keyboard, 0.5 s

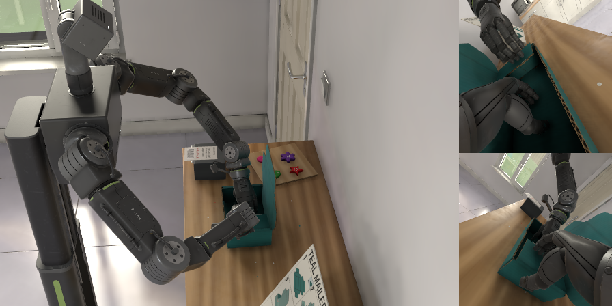R -1 1320 1369, 0 98 18, -2 -18 98, 54, tips 13 6 104, 18 74 105, 4 72 104, -10 73 102, -23 75 92. L 10 1382 1501, -1 100 -1, -27 0 96, 42, tips 13 -12 104, 18 -68 105, 4 -66 105, -11 -66 102, -23 -68 92. Base. Camera 1397, -1 60 80, 100 2 0

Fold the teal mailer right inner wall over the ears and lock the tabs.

R> f27 s12 k2 q3 j7 x1 index 0 -2 0 L> x15 thumb 0 -1 0 index -1 2 0
